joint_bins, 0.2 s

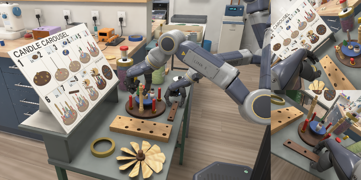R joints 49 -21 -72 93 -34 -51 37, 388 9 818, 1 14 -99, 100 -10 0, 33, tips 15 22 124, 24 71 125, 7 70 125, -10 40 66, -22 39 59. L joints 61 37 -67 104 34 -75 7, 513 229 993, 4 -2 -100, -98 22 -4, 29, tips 15 -25 124, 24 -69 125, 6 -69 125, -10 -40 66, -21 -39 59. Torso joints 681. Base. Camera 350 927 1380, 22 -85 -47, -97 -23 -2

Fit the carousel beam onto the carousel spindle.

128 128 128 128 128 128 128 69 128 130 128 128 125 128 128 125 128 128 128 128 128 128 128 128 128 128 128 128 128 128 76 128 128 128 128 128 128 128 128 128 128 128 128 128 128 128 128 128 128 128
